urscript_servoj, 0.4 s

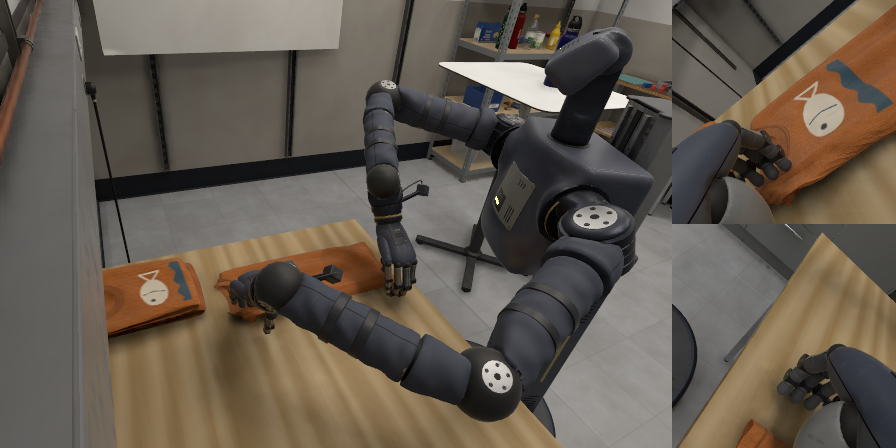R joints 99 14 -106 107 113 -47 -35, 354 80 29, 5 -9 -99, -46 88 -10, 55, tips 15 12 124, 21 81 125, 4 82 126, -13 82 121, -27 84 110. L joints 63 44 -54 76 95 -67 -43, 628 221 33, 5 -10 -99, -45 88 -11, 54, tips 15 -12 125, 21 -81 126, 4 -82 125, -13 -82 122, -27 -84 110. Torso joints 550. Base. Camera 545 794 637, -5 -83 -55, -99 0 11
servoj([1.7296, 0.2470, -1.8503, 1.8702, 1.9651, -0.8254, -0.6174]) # right
rq_move(110) # right
set_thumb([0.015, 0.012, 0.124]) # right
set_index([0.021, 0.081, 0.125]) # right
set_middle([0.004, 0.082, 0.126]) # right
set_ring([-0.013, 0.082, 0.121]) # right
set_little([-0.027, 0.084, 0.110]) # right
servoj([1.0984, 0.7708, -0.9411, 1.3214, 1.6632, -1.1734, -0.7448]) # left
rq_move(112) # left
set_thumb([0.015, -0.012, 0.125]) # left
set_index([0.021, -0.081, 0.126]) # left
set_middle([0.004, -0.082, 0.125]) # left
set_ring([-0.013, -0.082, 0.122]) # left
set_little([-0.027, -0.084, 0.110]) # left
set_torso([0.550])
set_base([0.000, 0.000, 0.0000])

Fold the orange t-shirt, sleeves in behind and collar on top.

servoj([1.7209, 0.2552, -1.8439, 1.8731, 1.9686, -0.8183, -0.6235]) # right
rq_move(109) # right
set_index([0.020, 0.081, 0.125]) # right
servoj([1.1078, 0.7705, -0.9479, 1.3192, 1.6550, -1.1865, -0.7384]) # left
rq_move(110) # left
set_ring([-0.013, -0.081, 0.121]) # left
set_base([0.000, 0.000, -0.0003])
